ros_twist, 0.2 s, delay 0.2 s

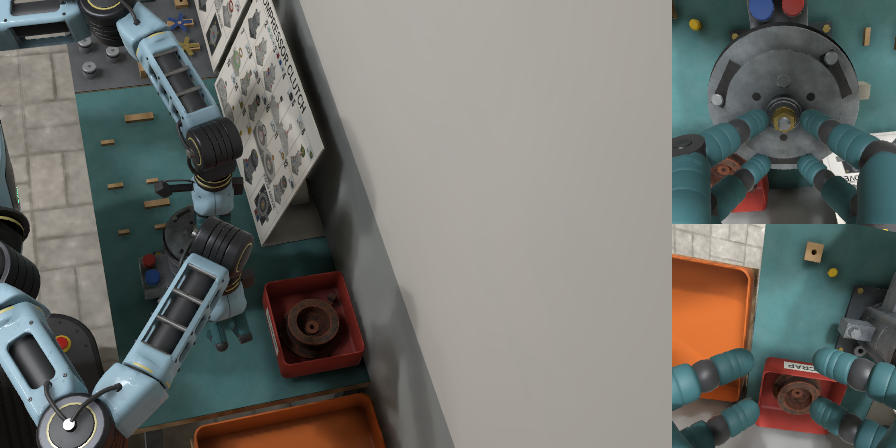R 369 -315 237, 0 0 -100, -9 100 0, 32, tips 19 -24 109, 19 24 109, -19 24 110, -19 -24 109. L 420 -115 200, 0 0 -100, 19 98 0, 20, tips 19 18 131, 19 -18 131, -19 -18 131, -19 18 131. Base. Camera 135 -960 1553, 30 48 -82, 93 -35 13

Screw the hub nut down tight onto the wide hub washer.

right_twist: {linear: {x: 0.000, y: 0.000, z: 0.000}, angular: {x: 0.00, y: 0.00, z: 0.00}}
right_gripper: {position: 0.033}
right_thumb: {thumb_x: 0.000, thumb_y: 0.000, thumb_z: 0.000}
right_index: {index_x: 0.000, index_y: 0.000, index_z: 0.000}
right_middle: {middle_x: 0.000, middle_y: 0.000, middle_z: 0.000}
right_ring: {ring_x: 0.000, ring_y: 0.000, ring_z: 0.000}
left_twist: {linear: {x: 0.000, y: 0.000, z: 0.000}, angular: {x: 0.00, y: 0.00, z: 0.00}}
left_gripper: {position: 0.008}
left_thumb: {thumb_x: 0.000, thumb_y: 0.006, thumb_z: 0.001}
left_index: {index_x: 0.000, index_y: 0.009, index_z: 0.000}
left_middle: {middle_x: 0.000, middle_y: 0.017, middle_z: 0.000}
left_ring: {ring_x: 0.000, ring_y: -0.018, ring_z: 0.000}
cmd_vel: {linear: {x: 0.000, y: 0.000}, angular: {z: 0.00}}
